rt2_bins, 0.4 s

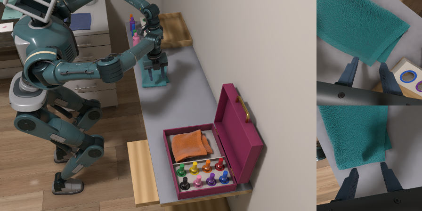R 521 -145 862, 9 1 -100, 100 0 9, 45. L 553 78 874, 9 -1 -100, -32 95 -4, 43. Base. Camera 323 -1381 1910, 12 70 -70, 99 -17 -1

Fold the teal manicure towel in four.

0 138 126 113 128 143 128 150 146 124 114 130 145 81 156 128 128 128
